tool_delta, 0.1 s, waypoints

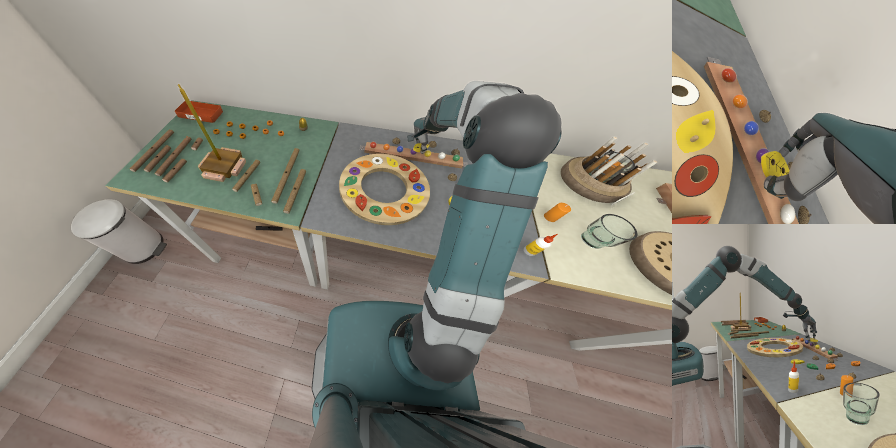R 306 561 686, 24 97 4, -11 -1 99, 21, tips 15 21 124, 15 70 126, 6 44 66. Base. Camera 628, 0 85 53, 100 0 0

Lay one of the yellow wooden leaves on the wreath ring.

R511468498501499499484t501509499i501491498m500501499 B500500500
